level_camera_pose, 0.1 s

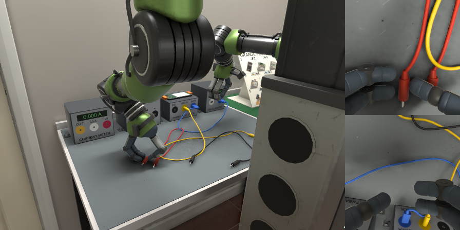R 187 279 857, -7 100 6, -65 0 -76, 26, tips 0 -22 130, 12 21 131, -12 21 130. L -74 392 589, 8 100 -3, 93 -9 -35, 14, tips 0 16 128, 12 -16 130, -12 -15 130. Base. Camera 392, 1 38 93, 100 -1 0
R547570464493600506435500424026t500500500i500500500m500500500 L481598397508600497593491465014t500500500i500500500m500500500 B500500500

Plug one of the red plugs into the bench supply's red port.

L481598397508600497593491465017t500502502i500499501m500499501
